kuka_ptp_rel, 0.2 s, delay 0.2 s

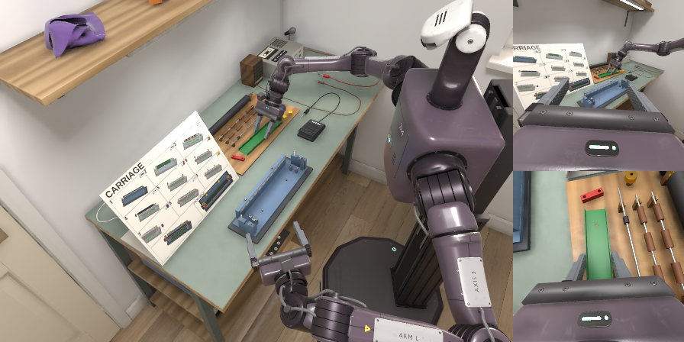R joints 36 62 -36 77 -67 10 -148, 553 -345 27, 33 54 -78, 85 -52 0, 47. L joints -27 64 36 111 -51 51 -130, 443 275 269, 36 -93 -10, -93 -36 1, 110. Torso joints 687. Base. Camera 384 748 1032, 12 -66 -75, -99 -12 -5

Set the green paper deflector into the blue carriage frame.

R: PTP_REL {A1 0.14, A2 0.16, A3 0.10, A4 0.27, A5 -0.22, A6 0.02, A7 0.26}
R: GRIP(37.1)
